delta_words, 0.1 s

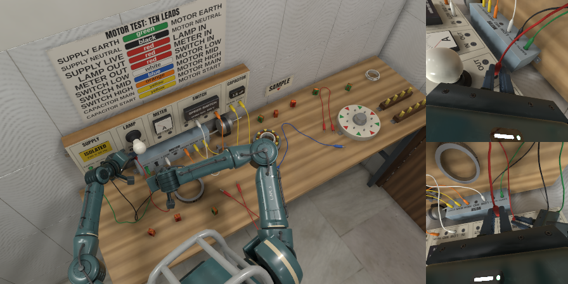R -200 1075 578, -28 82 50, -87 1 -50, 12. L -317 1098 682, 36 57 74, -56 77 -32, 12. Base. Camera 1288, -1 83 56, 100 1 0

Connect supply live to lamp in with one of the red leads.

R close 12 L left 2 down 1 away 4 tipaway 0 close 12 B500500500
